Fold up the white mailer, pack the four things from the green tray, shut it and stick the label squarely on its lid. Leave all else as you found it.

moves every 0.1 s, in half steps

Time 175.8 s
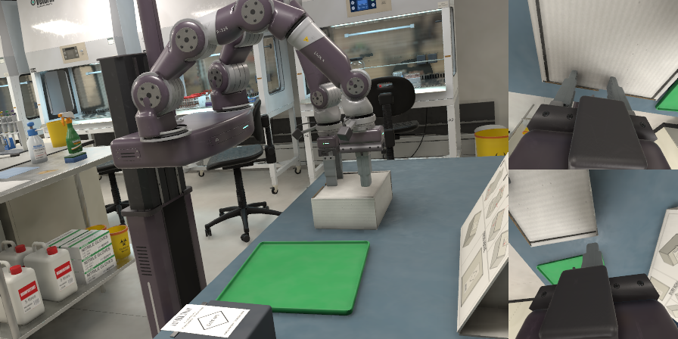C514 R556592538501600500593499463000e506487547 L543603583500600500463500407057e522482605

hold
R498498501
R494498496499502498534 L498494501500500500476
R474492473494506481500 L498474501
R450486447487510462500 L503452501
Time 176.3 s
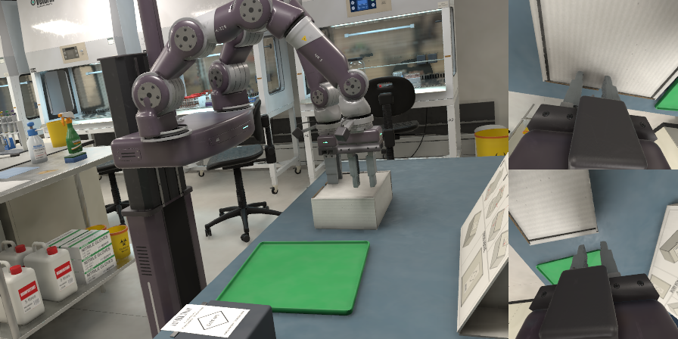C514 R554592535505600498592495461034e504485547 L543601583500600500463500407033e522480605

R428478425480512448500 L516444503
R422474419476512443500 L531452504
R421472417470514443500 L548466505
R422472414466518444500 L559478505
R420470407461522448500 L563484506
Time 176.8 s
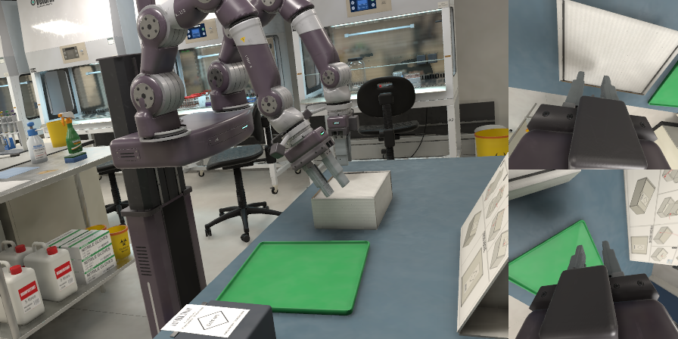C514 R535586514551582475571444458034e484474539 L552590584499600500463499407033e523475611

R417472412458524451500 L561486507
R412476409456526458500 L563484506
R414484409459522465500 L559484507
R427496415475498468500 L555484507
R442506427492468469500 L546488506
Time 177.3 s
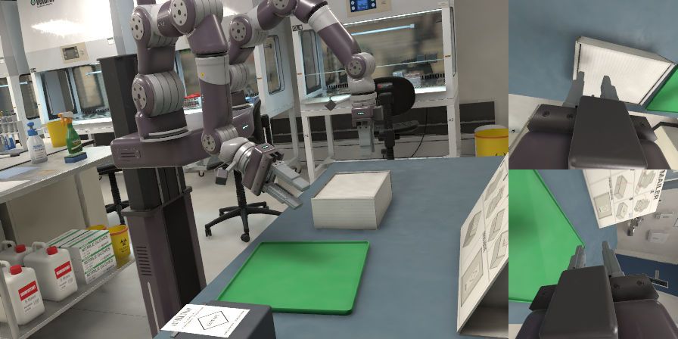C514 R517581493568550446541413471034e473485523 L567587585499600500463499407033e530478614

R440508429498454469500 L546488504501502497500
R428508423496454470500 L550486504
R419510417492456471500 L555484507
R416512412490458470500 L560484509
R416512412490458470500 L562484509
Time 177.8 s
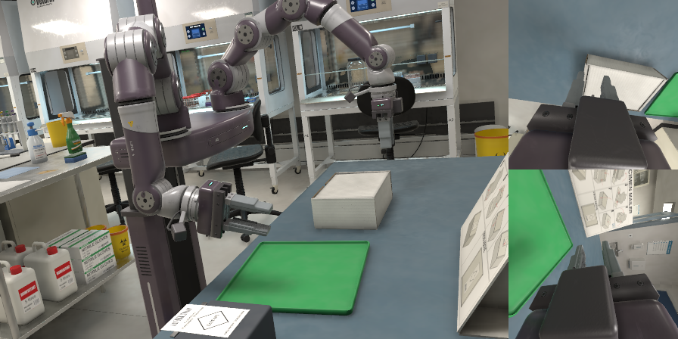C514 R498584469595523479521403489034e441504498 L582583586500600500462500408033e535483615

R417512416490460472500 L559486507
R421512423491462473500 L551488506
R431510433492468477500 L529492505
R448506452494476483500
R473500477495488491500
